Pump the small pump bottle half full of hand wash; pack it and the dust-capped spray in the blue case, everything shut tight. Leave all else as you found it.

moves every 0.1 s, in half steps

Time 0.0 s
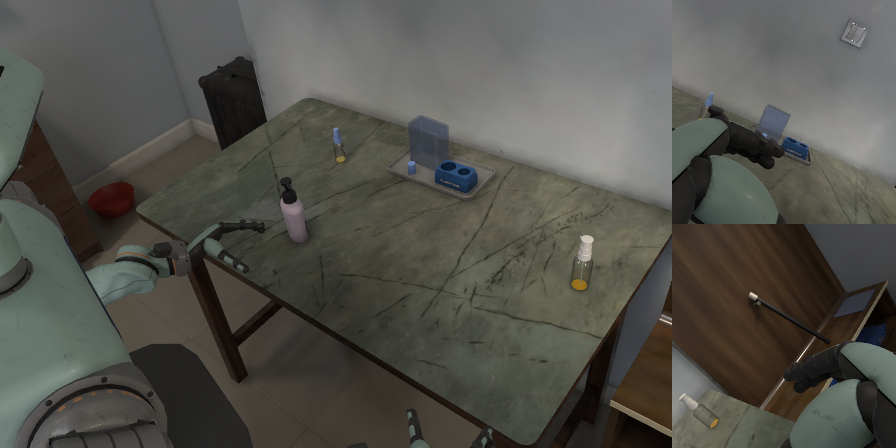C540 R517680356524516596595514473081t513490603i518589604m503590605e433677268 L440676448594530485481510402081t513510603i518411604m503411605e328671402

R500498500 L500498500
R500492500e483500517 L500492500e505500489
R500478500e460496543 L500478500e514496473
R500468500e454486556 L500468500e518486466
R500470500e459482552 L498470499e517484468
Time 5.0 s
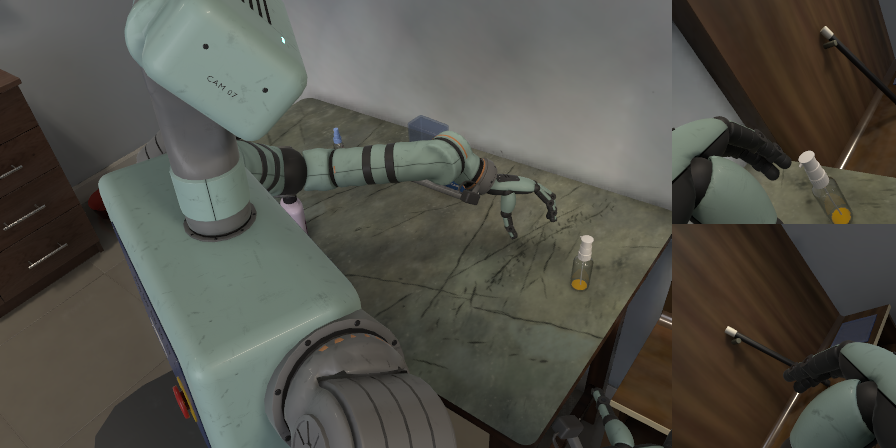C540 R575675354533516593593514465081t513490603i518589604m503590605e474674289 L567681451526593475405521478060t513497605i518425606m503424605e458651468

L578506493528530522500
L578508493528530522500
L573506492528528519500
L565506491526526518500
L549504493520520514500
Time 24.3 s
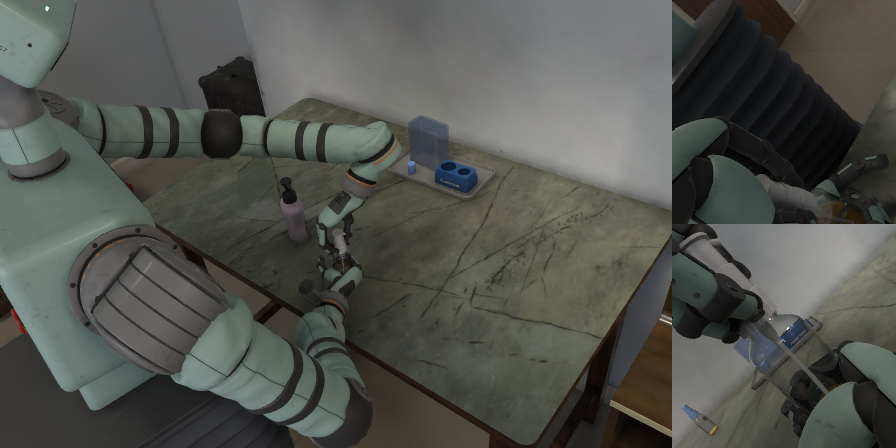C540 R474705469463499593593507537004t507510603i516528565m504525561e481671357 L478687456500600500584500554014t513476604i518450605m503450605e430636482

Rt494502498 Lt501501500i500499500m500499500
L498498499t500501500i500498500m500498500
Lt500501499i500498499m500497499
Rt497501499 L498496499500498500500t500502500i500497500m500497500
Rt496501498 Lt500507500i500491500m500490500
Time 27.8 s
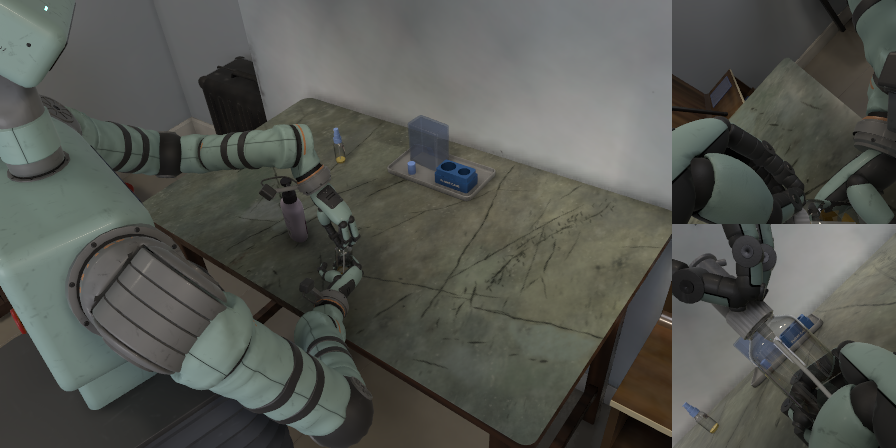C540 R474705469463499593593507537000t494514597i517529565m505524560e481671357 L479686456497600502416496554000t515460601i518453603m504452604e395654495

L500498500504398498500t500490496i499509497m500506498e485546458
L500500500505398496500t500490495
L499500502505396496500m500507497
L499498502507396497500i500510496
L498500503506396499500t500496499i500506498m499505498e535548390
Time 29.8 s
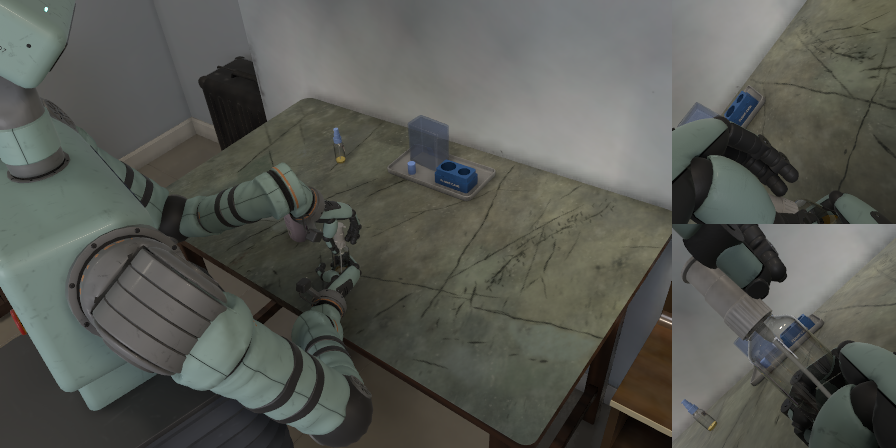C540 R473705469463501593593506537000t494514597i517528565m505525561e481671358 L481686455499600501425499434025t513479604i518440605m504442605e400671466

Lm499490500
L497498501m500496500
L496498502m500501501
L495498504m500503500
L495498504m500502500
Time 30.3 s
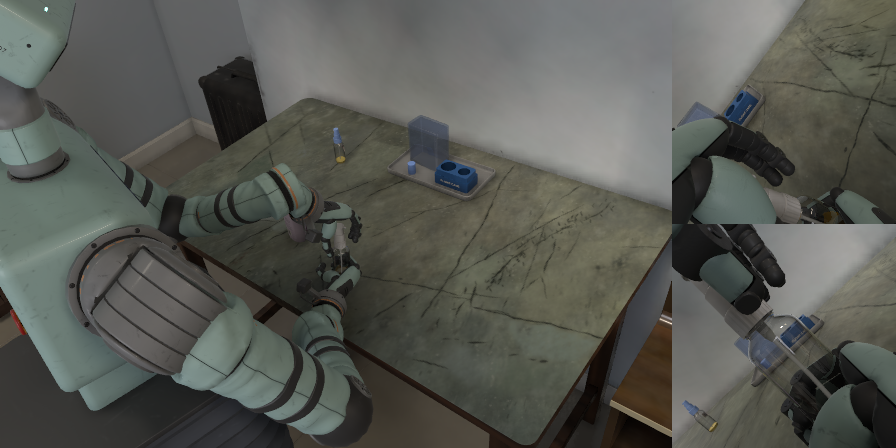C540 R473705469463500593593506537000t494514597i517528565m505525561e481671358 L480686455498600501425499434044t513489605i518433605m504431606e400671467

L494498505
L494498505
hold
hold
hold
hold
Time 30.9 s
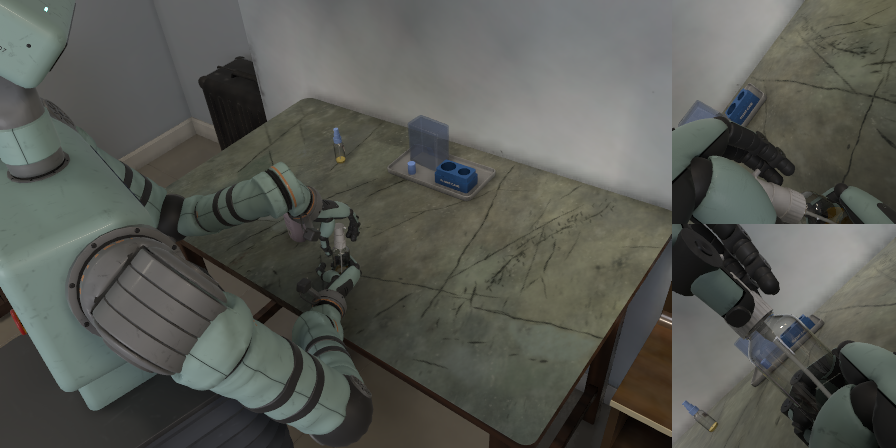C540 R473705469463500593593506537000t494514597i517528565m505525561e481671358 L479686456498600501425499434044t513489605i518433605m504432605e399671468

L497498505491502496500t500498500i500503500m500503500
L495500511481506492500t500495500i500505500m500505500
L493500517469510486500i500505500m500505500
L495502518456512479500t500499500i500501500m500501500
L495502518448514474500t500494499i500505500m500502500
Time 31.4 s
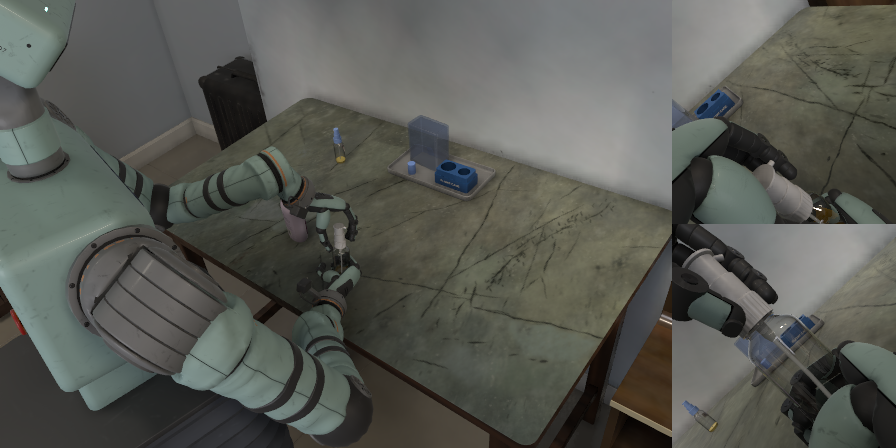C540 R473705469463500593593506537000t494514597i517528565m505525561e481671358 L479687459509596473419491442036t513485605i518437605m504437605e390670476

L493502514442516472500t500498500i500501500
L494500508440518471500t500494499i500505499m500503499
L497500508440516471500t499500500i500499500m500501500
L498502506442516472500
L498504506445514474500t500502500
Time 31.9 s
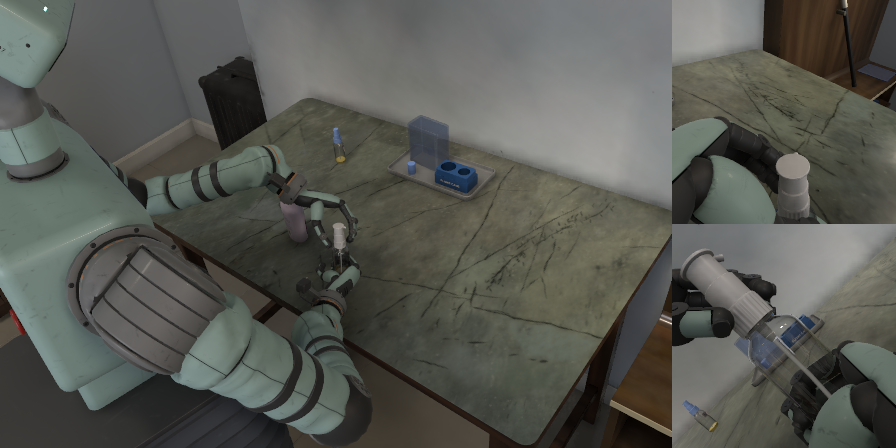C540 R473705469463500593593506537000t494514597i517528565m505525561e481671358 L478687460522562425408487462031t513482604i518439605m504439605e375668482

L499504504454510478500
L501500503467508484500
L498498499482504490500
hold
L499498497
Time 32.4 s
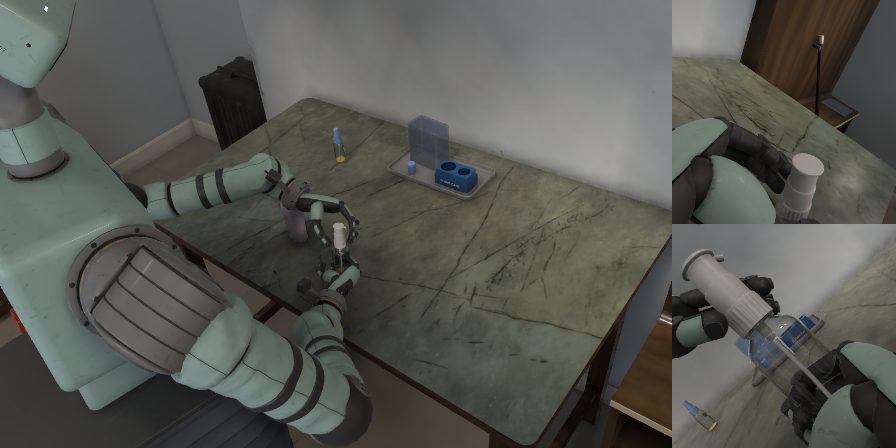C540 R473705469463500593593506537000t494514597i517528565m505525561e481671358 L479687460524543413406490469032t513483604i518438605m504439605e373670480

hold
Lt500497500i500503500m500503500
Lt500495500i500506500m500505500
L498496496500498500500m500505500
L498496496500496500500t500496500i500506500m500505500
Lt500496500i500506500m500505500
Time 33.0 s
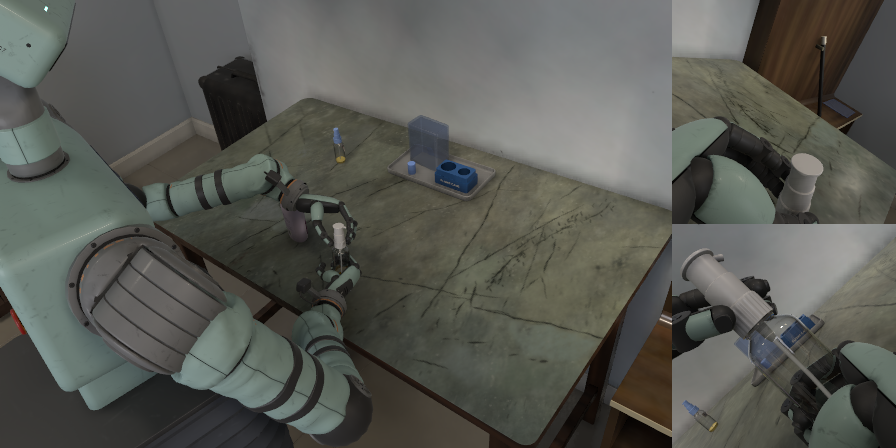C540 R473705469463500593593506537000t494514597i517528565m505525561e481671358 L478687460526543414406490467021t513478604i518445606m504444605e373670480

L498498499i500506500m500505500
Lt499500500i500502500m500501500
L498498499500498500500t501487496i500509497m500504498
Lt503474490i499517493m500508496
Lt504466483i499522489m500511494
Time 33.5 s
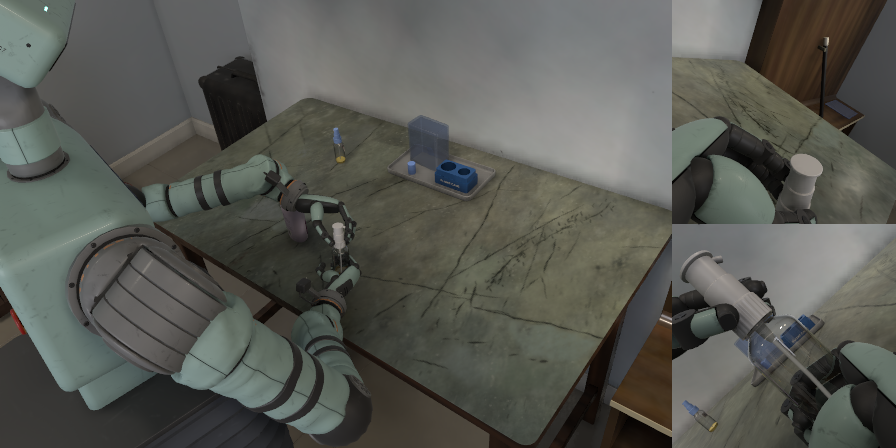C540 R473705469463500593593506537000t494514597i517528565m505525561e481671358 L478687460527543414407490466016t513476604i518448606m503446605e372670479

Lt503474489i499517492m500509496
R501496498
Lt503474488i500517492m501511495
L498498499502498501500t504470485i498519491m501512495
L498496496503494502500
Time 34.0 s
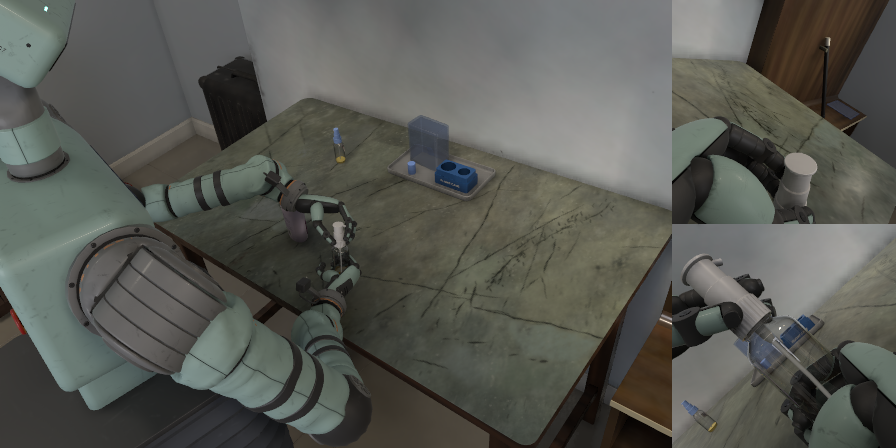C540 R473705470463501593593506537000t494514597i517528565m504525561e481671358 L479687460528544415407490465013t512473603i517450604m503446604e372670479

L496496495503490502500
L493498495506484502500t505471486
L493500495508478503500t503472486i502519491m501515494
L493500495508476503500t501477489i502518492m501515494
L495498494506474502500
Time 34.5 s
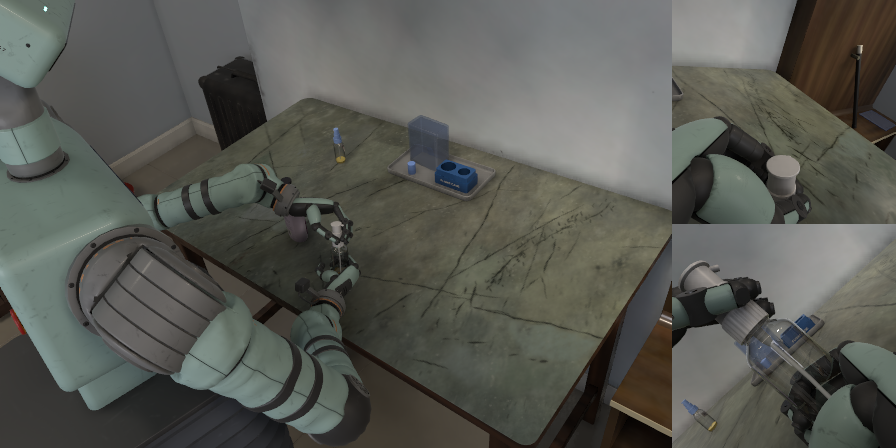C540 R472705470463501593593505537000t494514597i517528565m504525561e481671358 L479687459542549423415491448003t516466601i517455603m502447605e368673474

L495498494505472503500t500478489m502517493
L493500495505472503500
L495500497506474502500
L495498497504478501500t499477488i499514493
L494498498502486501500
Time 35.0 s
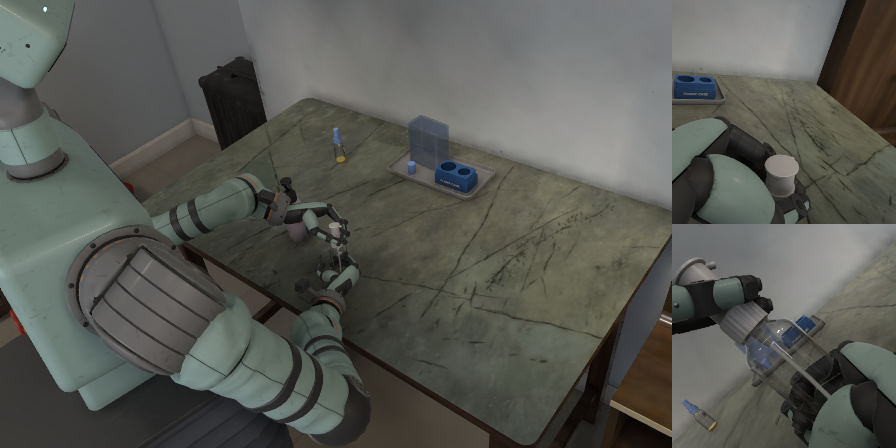C540 R472705470463501593593505537000t494514597i517528565m504525561e481671358 L479687458556552436428493431000t516466601i517457602m506449605e365678459

hold
Li499514494m499516492
hold
Lt499482492i499511495m498513494
Lt499494498i500504498m497505498
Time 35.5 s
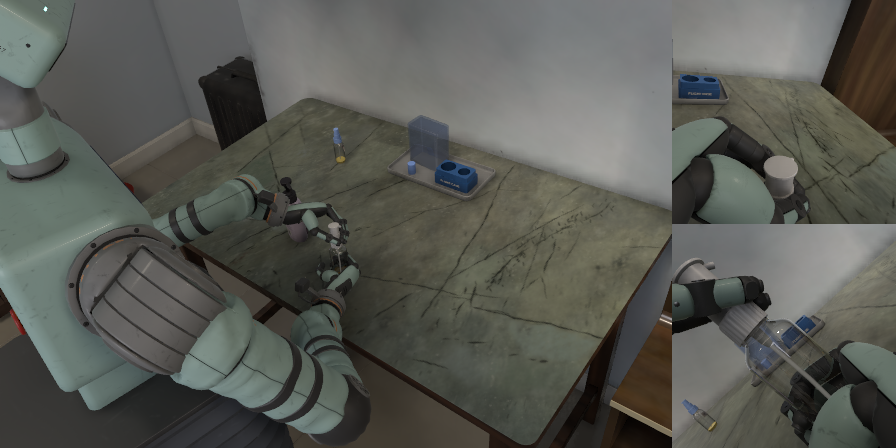C540 R472705470463501593593505537000t494514597i517528565m504525561e481671359 L479687458557552437430492429000t515466601i516457603m508450605e365679457

L496500502500502500500t501500500i501500499m498498500
R502494497 L496500502498502499500t501501500i501499500m500498500
L496498502499502497500t500501500i501499500m500498500
R503492499504500501500 L496496502496508495500t499502500i501499500m500498500
R504488501507500500500 L495494504494512491500t498507501i501494500m500495500
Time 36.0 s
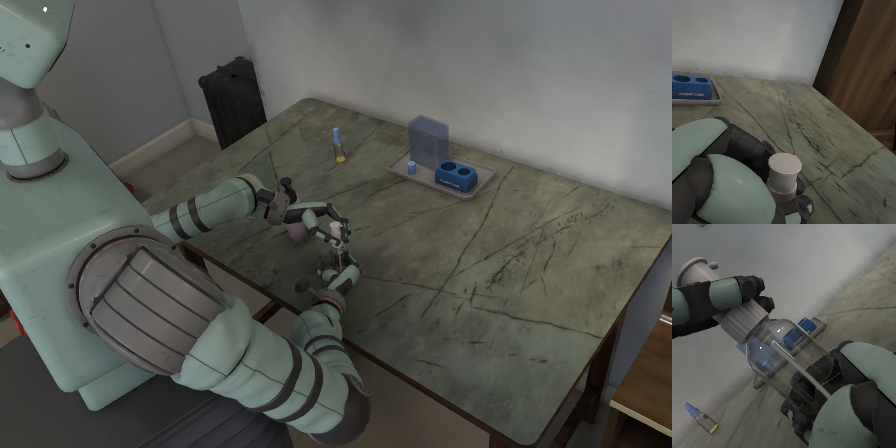C540 R473704470464499593593504536000t494514597i517528565m504525561e481671359 L478686459556549433426493433008t516469602i518452604m506445606e365678461

R503486502510498500500 L495494507492516487500t497514501i500487500m499490499
R502486504513498499500 L497492508489520485500t496516502i500484501m499490499e493476559
R502486504514500497500 L499492509487522484500t498510501i499486500m497493499e498474562
R501486503512500496500 L499492509487522484500t499504501i499492500m498500500e505474557
R501488503509500497500 L498494506489516488500i499500500e507482536
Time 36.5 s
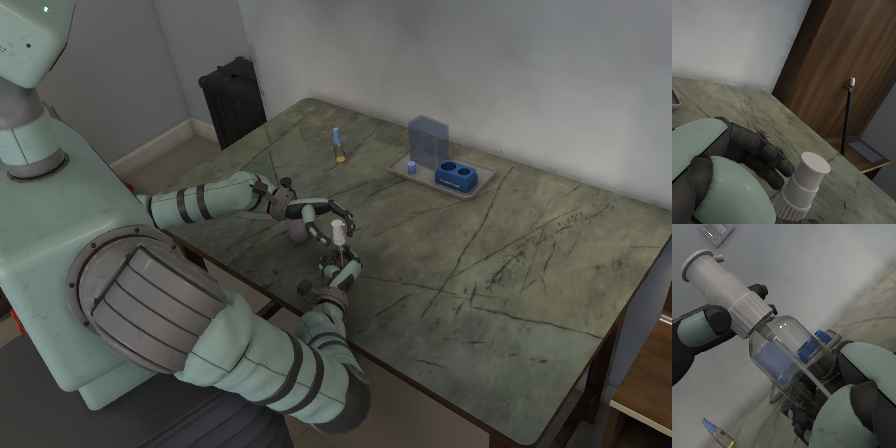C540 R474702471463491593593498537000t494514597i517528565m505525561e481671362 L478685460548535420415498447036t513483604i518434604m504435605e364672475

R501490503 L499494502494512491500i500503501
L500494500i500504501
L498496499499502497500
hold
hold
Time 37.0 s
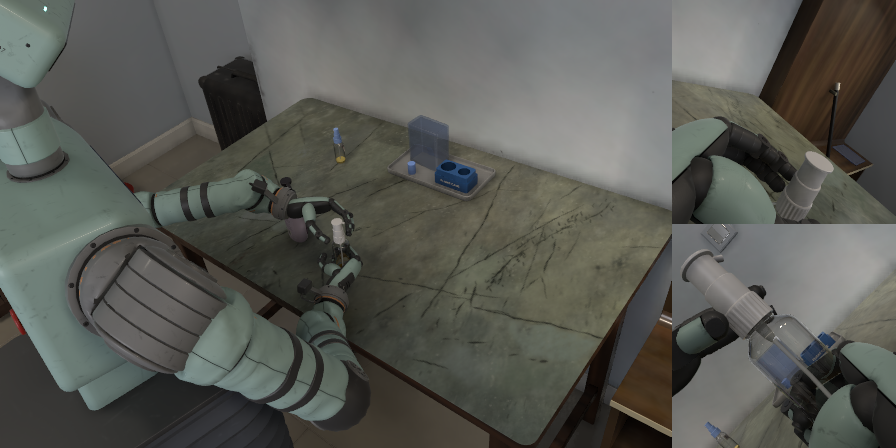C540 R474701472463490592593497537000t494514597i517528565m505525561e481670363 L478684461546531416412500452033t513483604i517438605m504437605e364671477

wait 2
L502496497
R499496497
hold
R499498497
R499498497
hold
Lt500496500i500505500m500504500
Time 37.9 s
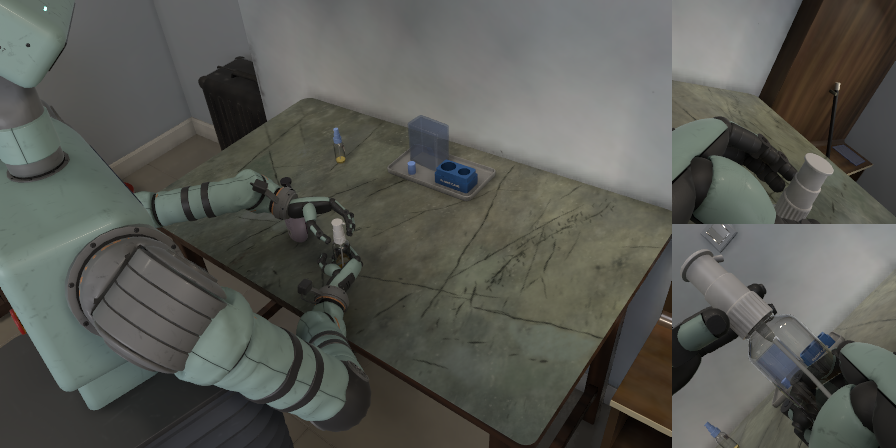C540 R474701472463490592593497537000t494514597i517528565m505525561e481670363 L478684461546531416412500452033t513483604i517438605m504437605e365671477

L498498499500498500500
L498498499500496500500t500496500i500506500m500504500
Lt500496500i500506500m500504500
Lt500496500i500506500m500504500
Li500506500m500504500
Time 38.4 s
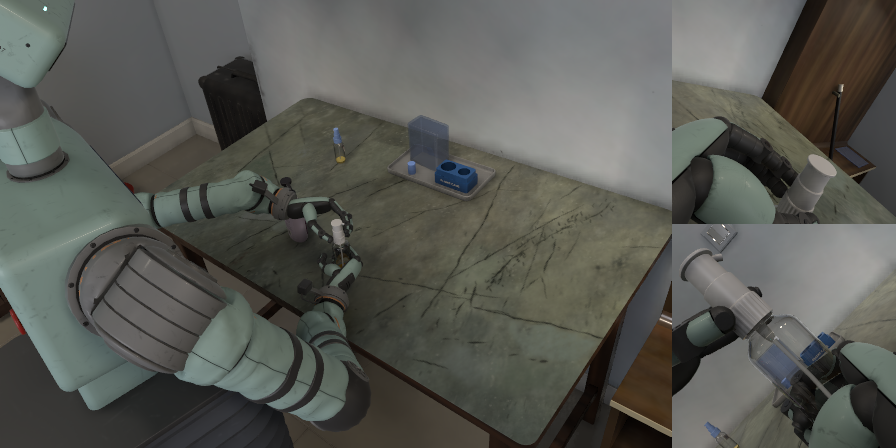C540 R474701472463490592593497537000t494514597i517528565m505525561e481670363 L478684461547531417413500451021t513478604i518445606m504443605e364671477

L499496497500498500500t499501500i500500499m500504500
Li500500499m500504500
L498498496500494500500m500504500
L496498495500484500500t501491498i500507498m500502499
L495498494502470501500t503474491i499518494m500507497
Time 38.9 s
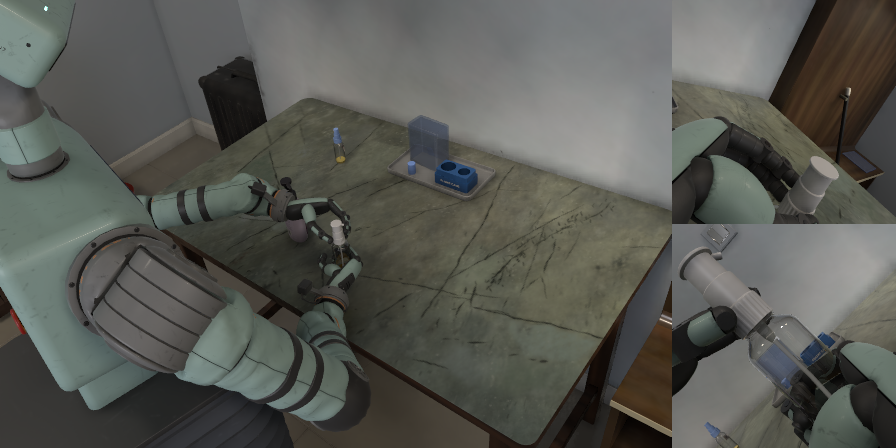C540 R474701472463490592593497537000t494514597i517528565m504525561e481670363 L478684461550531419415500447020t512479605i518446605m504447605e363672474

L494496491500458500500t505461481i499526488m500512494
L494496488501448498500t506460478i499528486m500515493
L494498488503444499500i499529485m501516492e507536308
L496498492502450501500e516514333
L496500495499460502500i499530484e518498379
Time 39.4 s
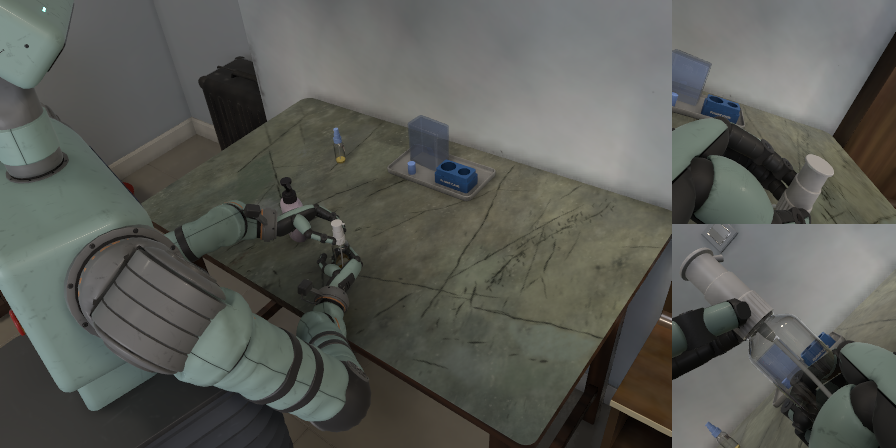C540 R474701471463489592593497537000t494514597i517528564m505524559e481670363 L477684460581531451448501415014t510473603i518447606m504446605e361680436

R500498500500500500500 L497500498500474500500
hold
L499498502500496500500
Lt509464480i498531483m499517491
hold
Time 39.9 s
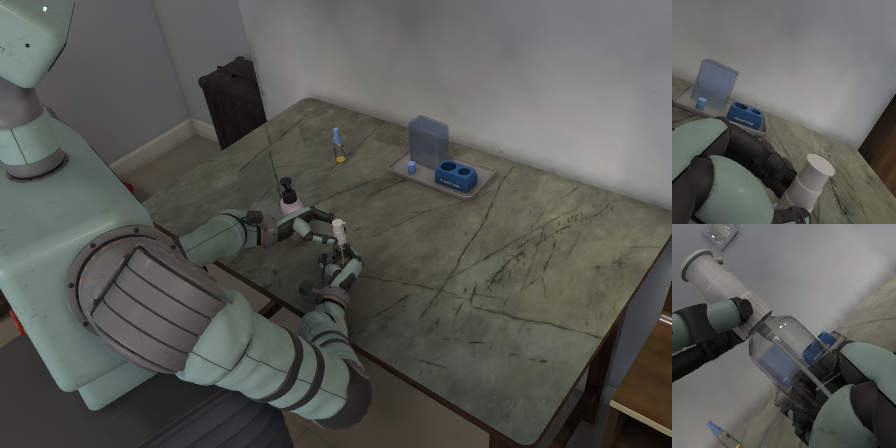C540 R474701472462489592592497538000t494514597i517528565m505524559e481670363 L477684460586531460458500409014t510473603i518447606m505446606e363679427

Lt510462477i498532481m499518490
R498496499500504500500 L499498497500496500500e499500497
R500496500500508500500 L498498499500494500500e499500494
R503496499500512500500 Le500500493
R504496501500520500500 L499498497501496498500e499498494
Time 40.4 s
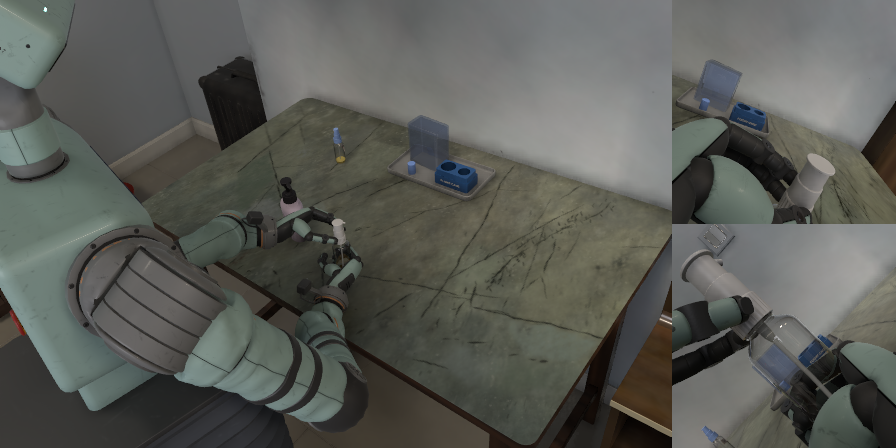C540 R474701472466489593594497534000t494514597i517528565m505524559e480671363 L477684460587532462460500408014t511473603i518447606m503447605e363680427

R506496502499528497500 Le499498497
R509498501498532499500 L497498498500496500500e499500497
R509498501500534500500 Le499500497
R509496501500530500500 L498498499500496500500
R507496500498524499500 Lt510460475i498532481m501516492e500500500
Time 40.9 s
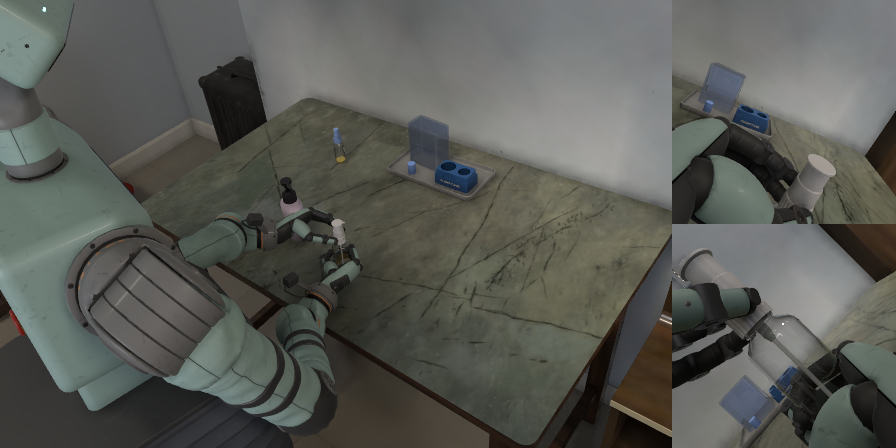C540 R478701472493489599600497507000t494514597i517528565m505524560e468675365 L477684460588531465463501407014t511474604i518448605m503447604e362679426

R503498499498516499500
R500496500500508500500
L499496497
hold
hold
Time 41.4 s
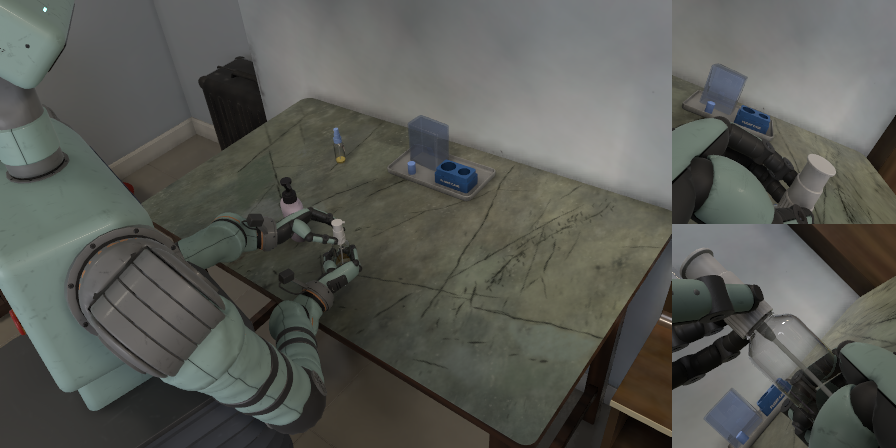C540 R479701472500490599600496499000t494514597i517529565m505524560e465676366 L477684460588531465463501407014t512474604i518448605m503447604e362679426

L499498497499500502500t505477491i499518493m501508497
L499498497499502504500t501500500i500501500m500501500
L500496500500502507500t500501500i500499500m500499500
L500496500500506507500t500501500i499498500m500499500
R498496499500498500500 L503494499507518515500t500501499i499498499m500498499e495506574
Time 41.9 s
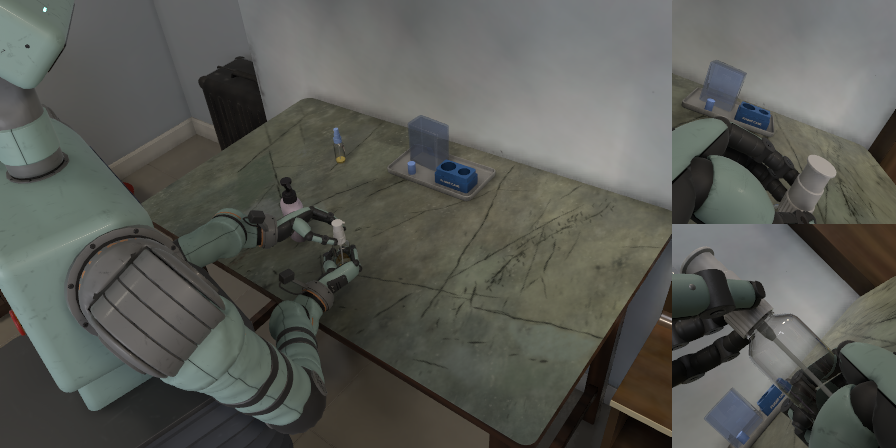C540 R479701472500489599600497500000t494514597i517529565m505524560e465676366 L477684460586535463461499408019t512477604i519446606m503445605e362680428

R498496499500494500500 L504494501515530527500t500501500i499497500m500498500e497504631
R494498501498490499500 L508492503526546540500t501508500i499492500m500491500
R493498500498484499500 L510490502536558549500t501508500i499492500
R494498498500478500500 L511488498550568554500t501505500i500495499m500495500
R493496495502474501500 L512486494564576552500i500499499m501500500
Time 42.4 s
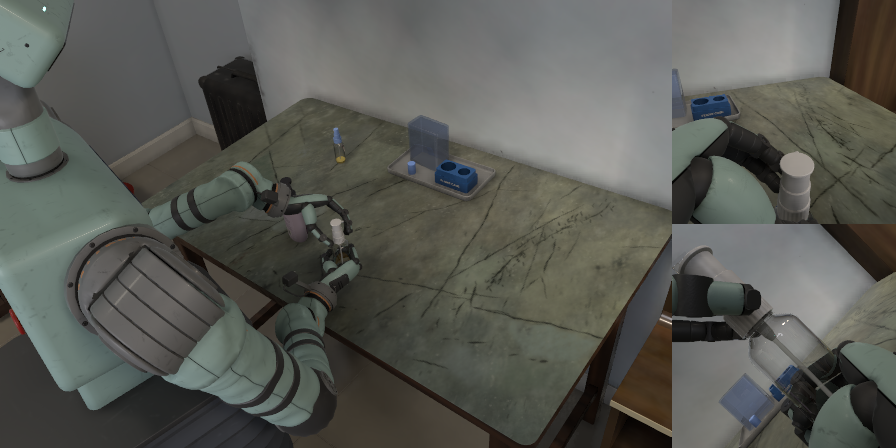C540 R477701473488490599599497512000t494514597i517529565m505524560e470675364 L479684460543575450424500435034t513484604i518438605m503437605e371675470

R492496494500472500500 L510488490572582543500i500501500
R491496496501474498500 L506490487572588530500t500499501
R491496496501476498500 L502492490561594513500
R492496494500480500500 L500492490547600503500
R495496497500488500500 L497494493528604498500e530452538
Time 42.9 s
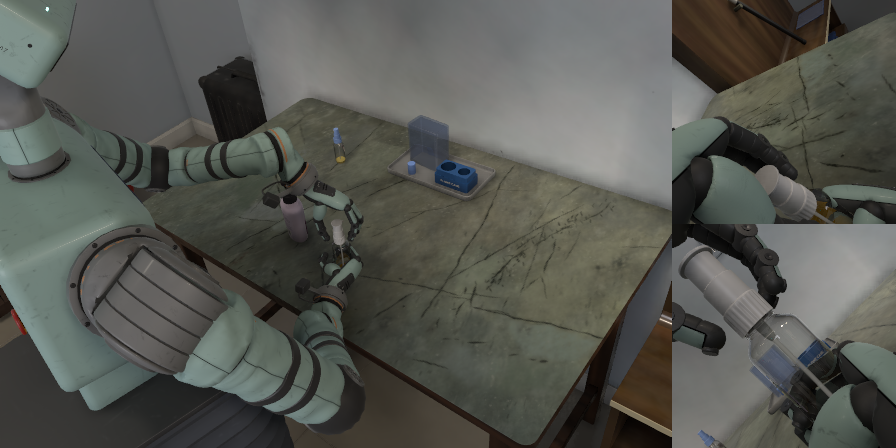C540 R474701472466489593594496534000t494514597i517529565m505524560e479671363 L479684459498600493401499514032t513483605i518438605m504439605e390656494

R497498498500494500500 L496496495512606496500
R498498499500496500500 L498496496502606497500e536464518
L499496497498606499500
L501496498496604499500
L502496497496600499500e572472484
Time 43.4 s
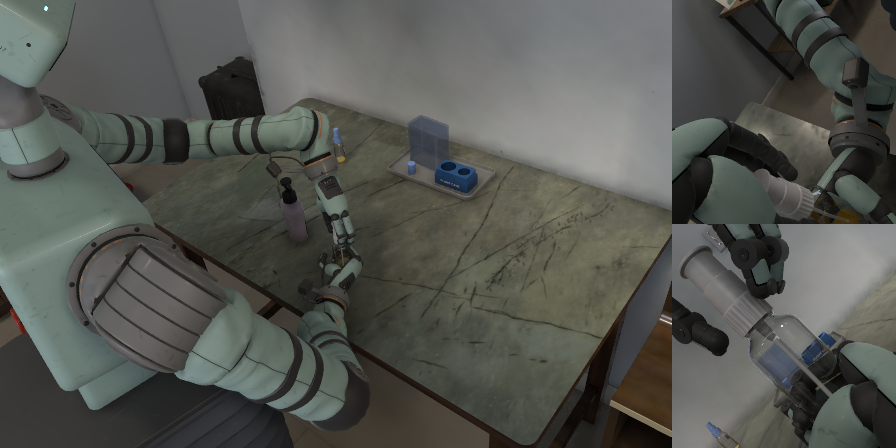C540 R474701472463489592593497537000t494514597i517529565m505524560e481670363 L478684459498600501459498591032t513483605i518439605m504439605e402646498

L501496496497594501500
L499496497497586501500
L498496499499566502500
L498496499500544500500
L498496499500522500500
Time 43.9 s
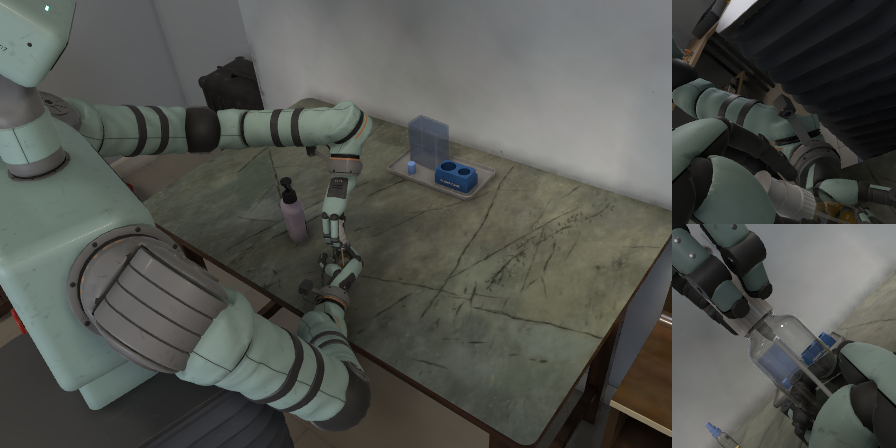C540 R474701472463489592593497537000t494514597i517529565m505524560e481670363 L478684460498600500528501596032t513483605i518439605m504439605e417639493

hold
hold
hold
hold
L498498499501498498500t500494499i500505500m500504500
L498496496502496497500
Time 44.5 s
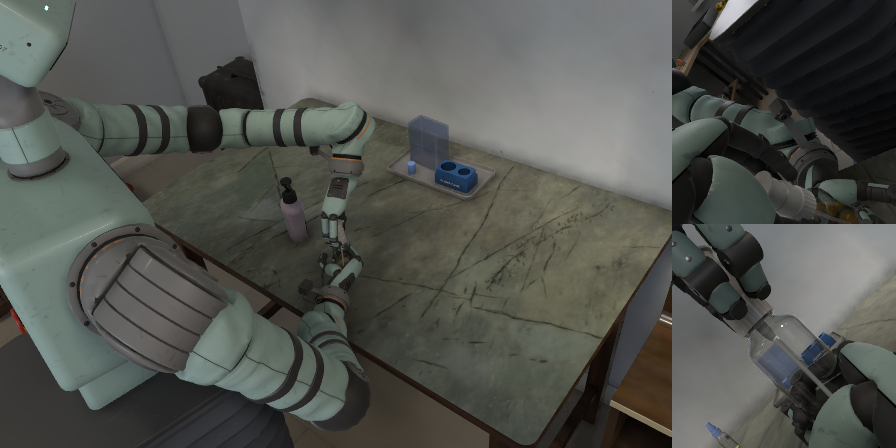C540 R474701472463489592593496537000t494514597i517529565m505524560e481670363 L478684459498600500530501595032t513483605i518439605m504439605e418639492

L498496496502494497500t500495500m500504500
Lt500497500i500505500m499504500
L498496499503496499500t500497500i500505500m499504500
L498496499502492501500t500496500m500504500
L498498499500478500500i500503500m500505500
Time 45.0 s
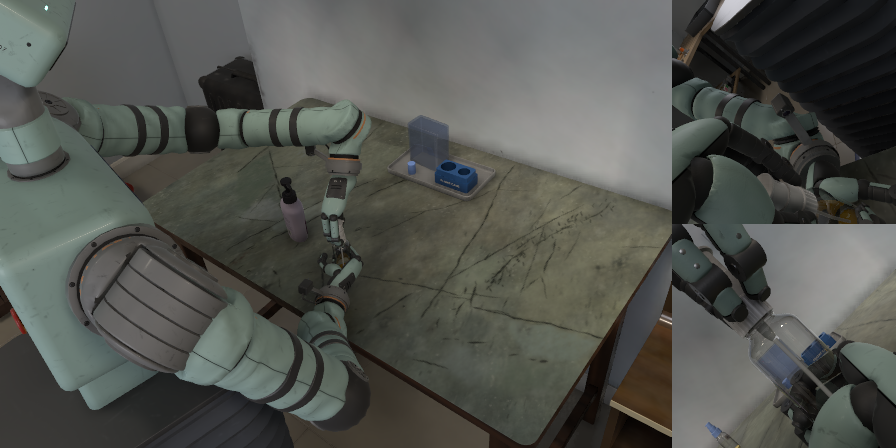C540 R474701472463489592593496537000t494514597i517529565m505524560e481670363 L478683459499600502524498597018t513477604i518446605m503445605e416639493

L498498499499458497500t500501500i500501500m501500500
L497498498501434498500t501494498i500505498m500501499
L497496498501416498500t502487496i500508497m500503498e437534517
L499496497499408497500t502482494i499510496m500506498
L499496497499406497500i499509497m500506498
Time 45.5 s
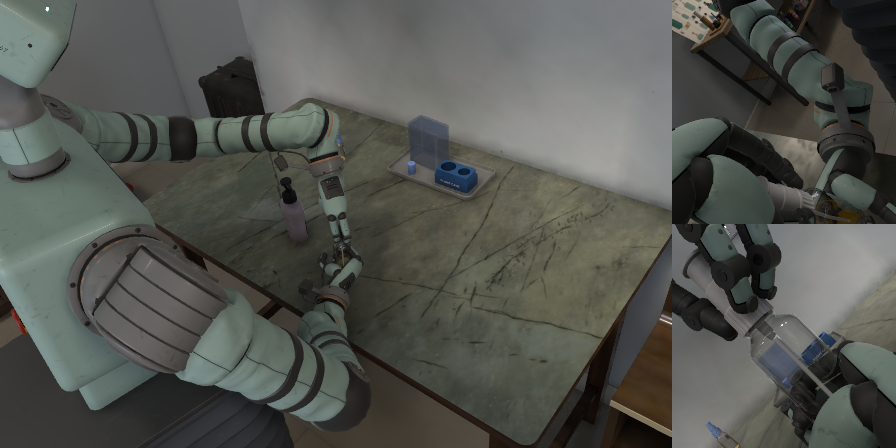C540 R474701472462489592593497537000t494514597i517529565m505524560e481671363 L478684459499600502460498592014t513474604i518449604m503446605e402646498

L499496497501406498500e446526501
L501496496501406498500m500507497
L502496497501406498500e471534482
L501496498502406497500
L501496498502406497500
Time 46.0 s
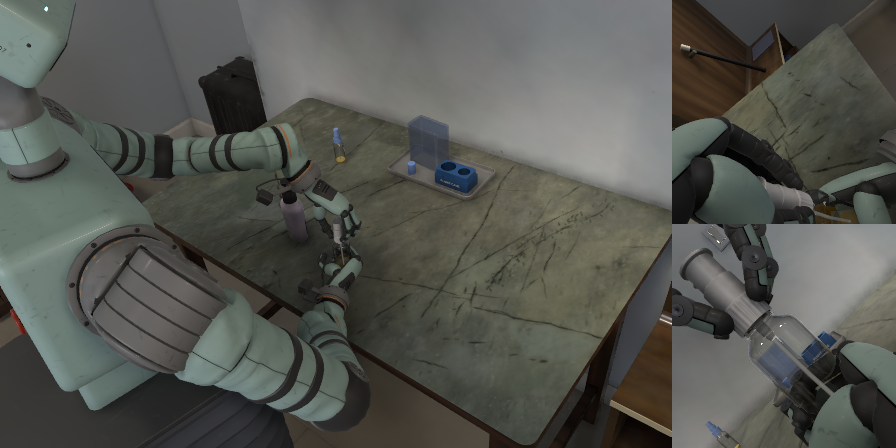C540 R474701472462490592593497537000t494514597i517529565m505524560e481670363 L478684459498600502406498535013t513474604i518450604m503446605e392655495

L501496498501404498500e512548445
L501496498501404498500
L503496499502404497500
L502496501504404498500
L500496500503408499500
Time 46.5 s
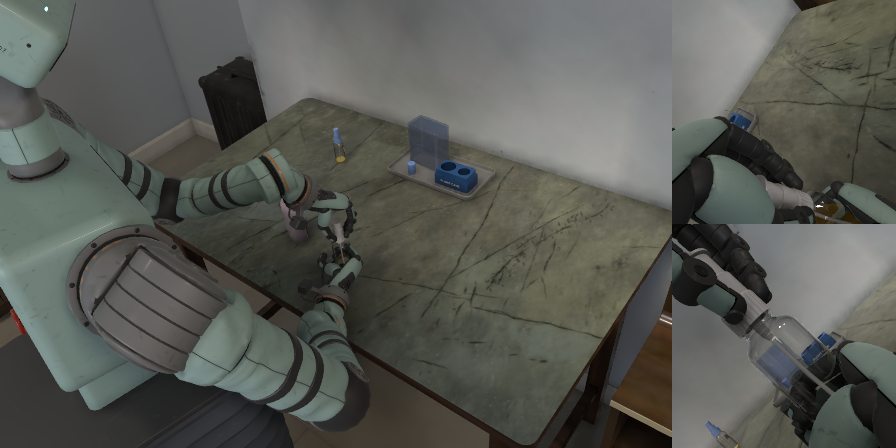C540 R474701472463490592593496537000t494514597i517529565m505524560e481670363 L479683459500600501420500440013t513474604i518450605m503446605e398669473

L498496499503420499500
L498496499503434502500e533514403
L497496498503462502500
hold
L497498501
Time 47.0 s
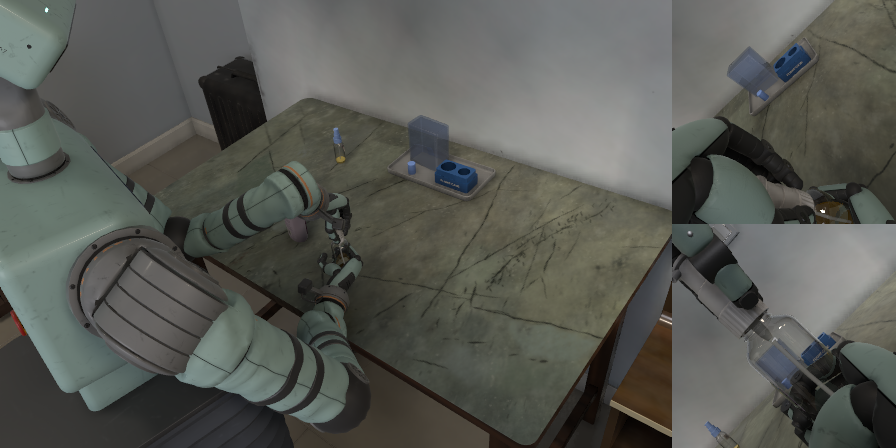C540 R474701472463490592593496537000t494514597i517529565m504524560e481671363 L479683459499600502457501410013t513474604i518449605m503446605e404673453

hold
Lt500489497i500506498m501505498
L498496499500504500500t500496499i500502499m500502499
L498496499500510500500t500501500i500499500m500499500
L497496501499522502500t500501500i500499500
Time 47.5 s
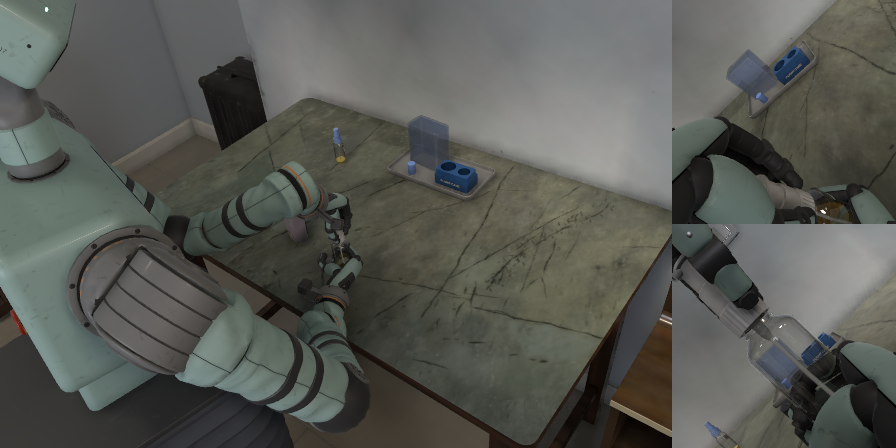C540 R474701472463490592593496537000t494514597i517529565m504524560e481671363 L479683459500600502455502411016t514475604i518448605m503445605e404673454

L496496502499538502500t500501500i500498500m500498500
L497496501499568502500t500502500i500498500m500497500e472472614
L496496499499596502500t499505500i499494500m500494500
L494498501499608502500t498507500i499492500
L496498499498610503500t498506500
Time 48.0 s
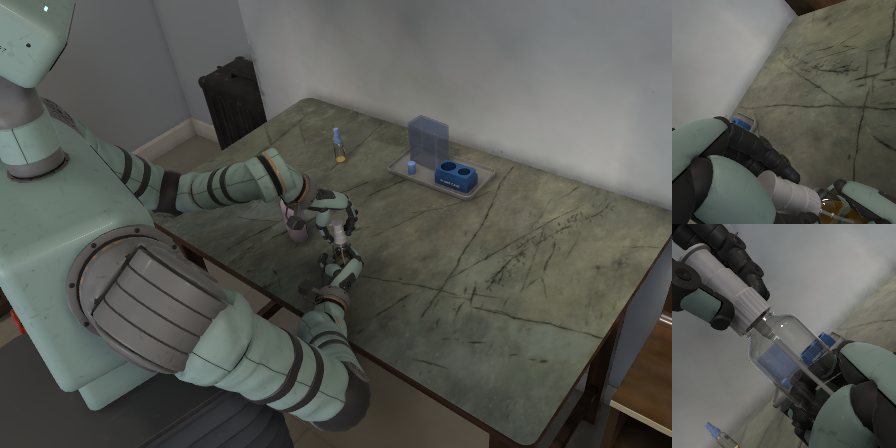C540 R474701472463489592593496537000t494514597i517529565m505524560e481670363 L479683459500600502409501459027t514480604i517442605m503440605e396663483

L494498498498608503500t499503500i500497500
L497496498498608503500
L498496499499608502500e499444550
L499496502497608501500
L499496502496608502500e535462517
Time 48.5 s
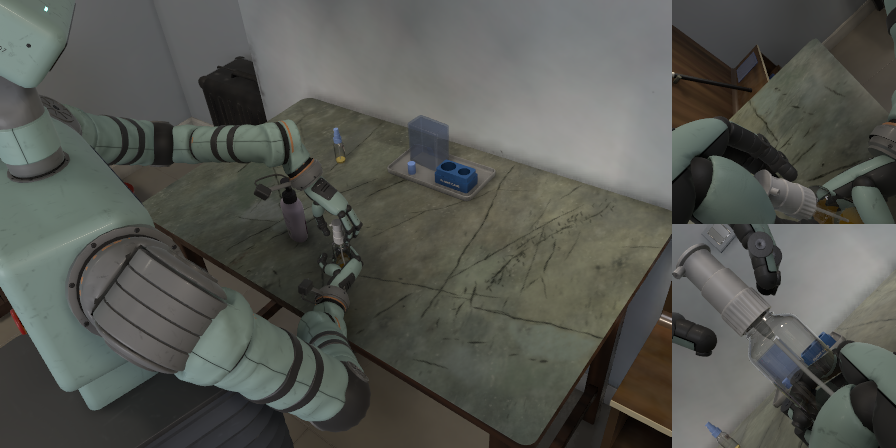C540 R474701472463489592593496537000t494514597i517529565m505524560e481670363 L478683459500600503412498548032t513483604i517439605m503439605e393647501

L499494502499608502500
L500494500499608502500
L500496500499608502500
L500496500499608502500
L500494500499608502500
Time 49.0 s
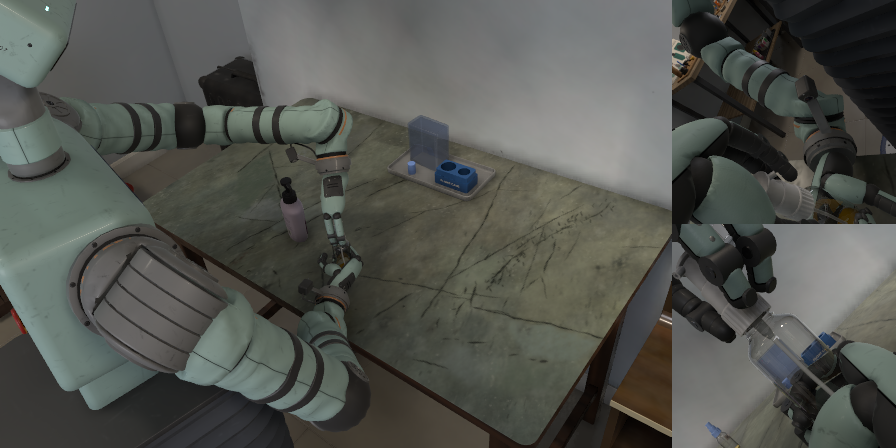C540 R474701472463489592593496537000t494514597i517529565m505524560e481670363 L478683460500600502505498600032t513483604i517439605m503439605e411638498

L500494500499606502500
L501496498501604503500
L501496498502592501500
L500494500502572501500
L497496501502540501500
